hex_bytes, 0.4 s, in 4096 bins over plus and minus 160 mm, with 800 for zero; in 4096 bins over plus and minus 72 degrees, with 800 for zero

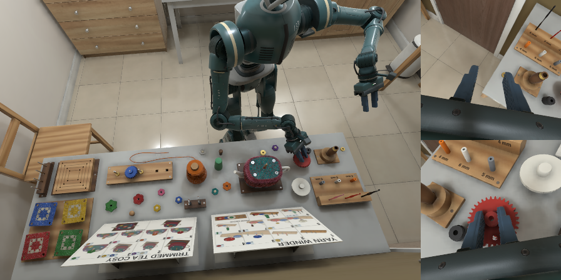R 422 979 383, 49 71 -50, -71 -1 -70, 21. L 694 822 561, 31 71 -63, -90 1 -44, 40. Base. Camera 1052, -2 90 44, 100 2 0

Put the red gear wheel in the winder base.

83D81C799800800800FFF800800800800800800A35800800800
